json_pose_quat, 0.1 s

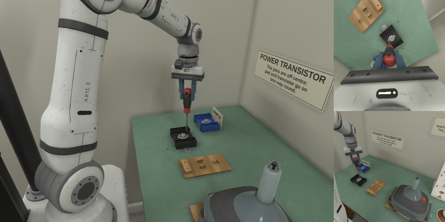R 438 297 961, 0 -1 -100, -83 56 -1, 31. Camera 189 -386 1285, 21 86 -47, 97 -24 -1
{"arm": {"position": [0.438, 0.297, 0.961], "rotation": [0.001, 0.467, -0.884, 0.007], "gripper": 0.031}}

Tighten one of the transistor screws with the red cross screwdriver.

{"arm": {"position": [0.439, 0.296, 0.965], "rotation": [0.002, 0.597, -0.802, 0.003], "gripper": 0.022}}
